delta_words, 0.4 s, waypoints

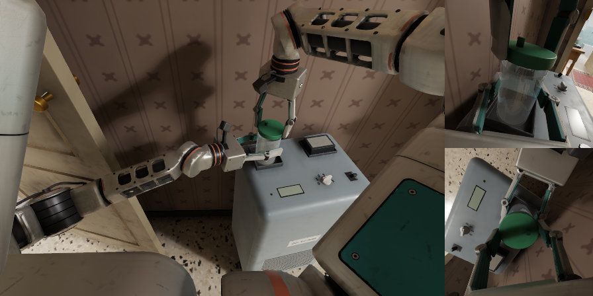R 146 418 496, 0 100 0, -83 0 56, 76. L 152 495 500, 90 17 40, 40 0 -92, 68. Camera 1280, 0 72 70, 100 0 0

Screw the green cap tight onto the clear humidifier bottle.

R down 10 tipaway 0 close 10 L left 1 tipleft 1 close 11
